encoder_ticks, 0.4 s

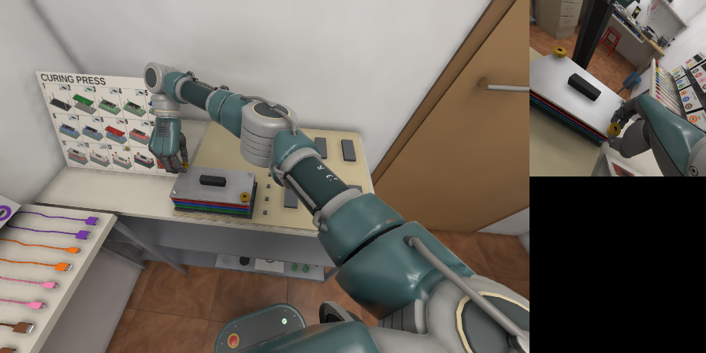R joints 82 -6 -79 32 108 -107 -114, 564 92 108, 0 -1 -100, -92 40 -1, 18, tips 16 30 124, 24 64 125, 5 62 124, -10 40 63, -21 39 56. Torso joints 607. Base. Head -17 53. Camera 126 -23 570, 57 -18 -80, -29 -96 0
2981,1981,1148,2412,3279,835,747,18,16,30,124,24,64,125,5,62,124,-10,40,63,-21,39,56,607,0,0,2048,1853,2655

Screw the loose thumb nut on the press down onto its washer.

2981,2037,1131,2501,3322,909,865,3,16,50,118,22,53,123,5,57,122,-10,40,58,-21,40,53,607,0,0,2048,1854,2655
